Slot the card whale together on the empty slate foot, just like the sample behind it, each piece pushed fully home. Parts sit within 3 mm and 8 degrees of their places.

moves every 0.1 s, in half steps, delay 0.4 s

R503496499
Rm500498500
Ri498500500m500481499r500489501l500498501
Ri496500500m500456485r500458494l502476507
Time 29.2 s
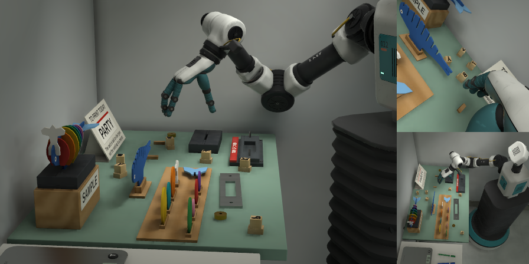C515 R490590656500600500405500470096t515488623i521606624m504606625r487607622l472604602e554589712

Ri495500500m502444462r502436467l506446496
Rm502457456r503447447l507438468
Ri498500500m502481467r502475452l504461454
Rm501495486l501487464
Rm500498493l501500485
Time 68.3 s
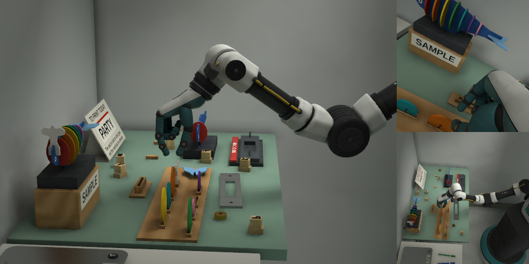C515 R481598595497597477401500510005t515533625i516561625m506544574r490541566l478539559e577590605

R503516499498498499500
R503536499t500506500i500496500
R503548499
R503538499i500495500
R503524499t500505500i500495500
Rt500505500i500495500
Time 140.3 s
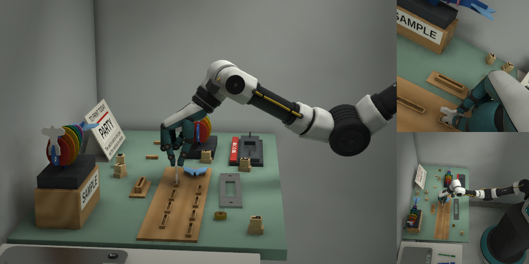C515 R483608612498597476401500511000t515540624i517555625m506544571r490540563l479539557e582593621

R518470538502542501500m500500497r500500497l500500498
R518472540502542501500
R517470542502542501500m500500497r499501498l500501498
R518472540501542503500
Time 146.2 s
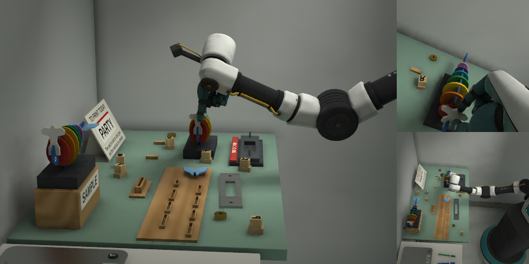C515 R498594661477597511521494598004t515533624i516560625m507544572r490540564l478540558e576584621

R503462492505484493500t500474500i499526500
R500472483508474488500
R497480471510466484500
R495492465510462484500
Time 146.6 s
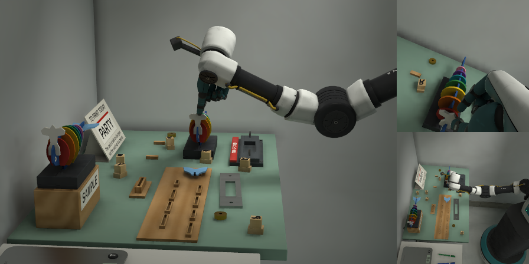C515 R498588661478597511520494598009t515530624i516564625m506544574r490540566l479539560e574581621

R496502463512462485500
R495508465512462485500
R497512465512462483500
R497514467512462483500
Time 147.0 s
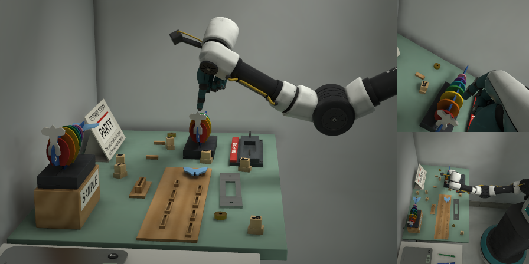C515 R498584658483598512505489599043t515507624i515587625m507544574r490540566l479539560e573581620

R497516467512464483500
R497516467510464484500
R497518467510462484500
R497520467510462482500
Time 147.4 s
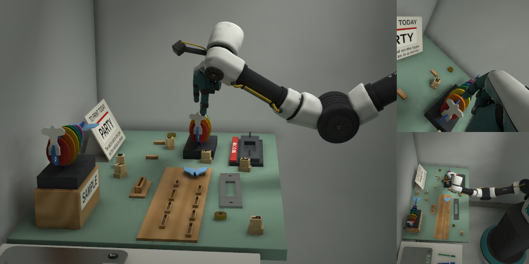C515 R497586651491598517475481595045t515506624i515587625m507544574r490540566l479539560e576586616

R496520469512462483500
R498520470512462485500
R500520470510462484500
R499520472510464484500
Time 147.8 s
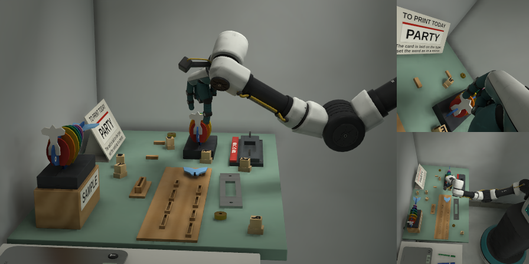C515 R496590645497597523450479584045t515506624i515587625m507544574r490540566l479539560e578590613

R497522471510462482500
R497524471512462483500
R499524472512462485500
R498524474512464485500
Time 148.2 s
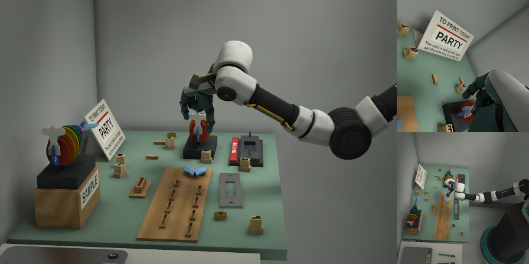C515 R495594640501596529431480569045t515506624i515587625m507544574r490540566l479539560e581593612

R500526477510462484500
R500526477510462482500
R501528479510462482500
R500528481512464485500
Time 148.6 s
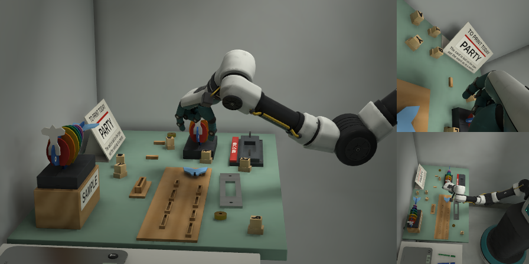C515 R494599636503593537414484548045t515506624i515587625m507544574r490540566l479539560e583597610

R501526485509468486500
R501520490508474490500
R504514495505482493500
R503506499
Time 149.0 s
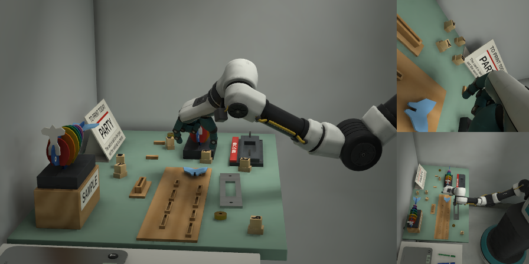C515 R494606631504589545402494520045t515506624i515587625m507544574r490540566l479539560e587600609

R502498501501498498500
hold
R503496499500500500500
hold
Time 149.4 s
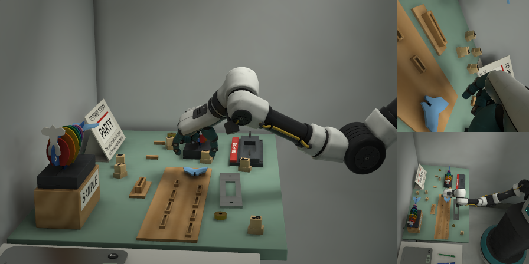C515 R494610630501587550400499504045t515506624i515587625m507544574r490540566l479539560e588601610

R503506499
R503518499
R503530499
R503530497
